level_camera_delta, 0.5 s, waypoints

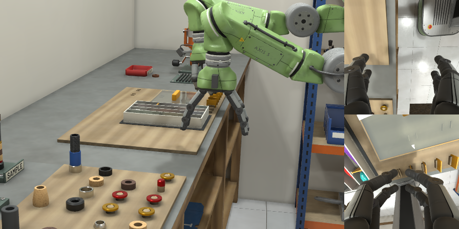R 120 392 1733, 14 99 -8, 44 1 90, 13, tips 19 -15 147, 18 15 147, -18 15 147, -18 -15 146. L 115 392 1341, 0 100 0, 98 0 -20, 126, tips 18 74 147, 18 -74 147, -18 -74 146, -18 74 147. Base. Camera 1262, 1 26 96, 100 -3 0

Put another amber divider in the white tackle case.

R533501519501468499500t500500500i500499500m500500500r500499500 L500500500500500500500t500500500i500500500m500500501r500499500 B500500500
